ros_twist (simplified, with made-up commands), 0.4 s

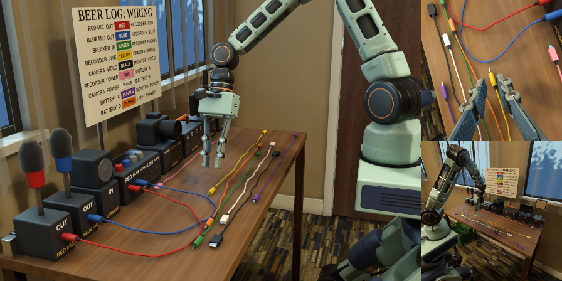R 469 93 89, 3 36 -93, 100 -7 0, 22. Base. Camera 87 1077 480, 35 -89 -30, -93 -35 -3

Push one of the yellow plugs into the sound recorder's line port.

twist: {linear: {x: -0.015, y: -0.010, z: -0.007}, angular: {x: 0.01, y: 0.01, z: 0.14}}
gripper: {position: 0.022}
cmd_vel: {linear: {x: 0.000, y: 0.000}, angular: {z: 0.000}}
